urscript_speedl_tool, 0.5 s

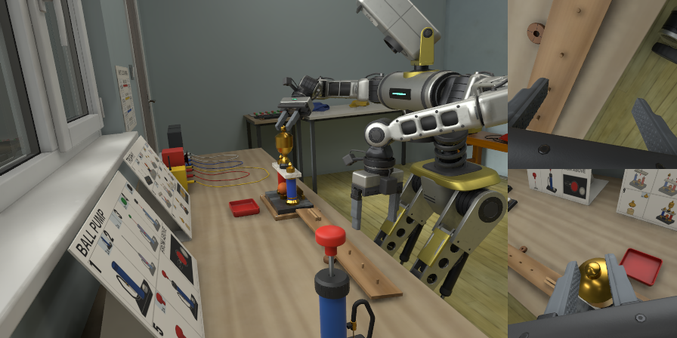R 84 183 1238, -51 56 -65, -79 0 62, 30. L 257 363 830, -7 100 1, 91 6 41, 97. Base. Camera 463, -2 25 97, 100 8 0

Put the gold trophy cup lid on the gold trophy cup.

speedl(in_tool([-0.012, 0.002, -0.177, 0.00, 0.00, 0.00]), a=5) # right
rq_move(119) # right
speedl(in_tool([0.000, 0.000, 0.000, 0.00, 0.00, 0.00]), a=5) # left
rq_move(31) # left
set_base([0.000, 0.000, 0.000])
